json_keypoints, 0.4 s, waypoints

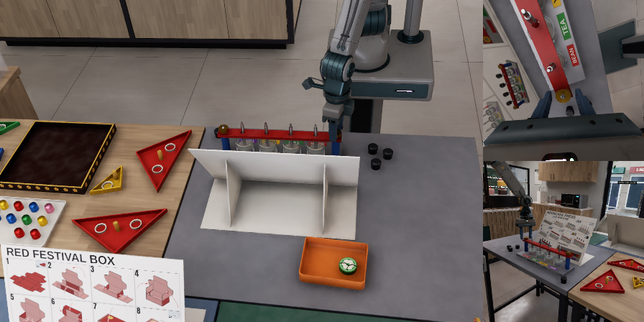R 455 -67 118, 1 0 -100, -97 24 -1, 46. Base. Camera 1677 3 1202, -69 -20 -69, -19 98 -10
{"arm": {"points": [453.9, -66.4, 237.5, 486.5, -74.9, 117.7, 422.6, -58.8, 117.3]}, "base": [0.0, 0.0, 0.000]}

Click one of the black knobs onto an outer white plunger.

{"arm": {"points": [454.2, -61.4, 252.3, 485.4, -69.3, 132.1, 421.3, -53.8, 132.5]}}
